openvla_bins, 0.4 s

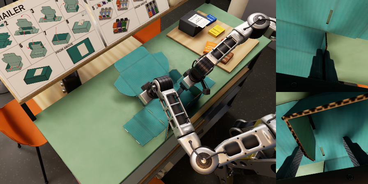R 227 -21 1136, -19 39 90, -75 54 -39, 80. L 24 28 1045, -31 26 91, -73 56 -41, 2. Base. Camera 925, 0 -59 -81

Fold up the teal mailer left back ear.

128 128 128 128 128 128 186 139 137 121 168 97 151 1 128 128 128
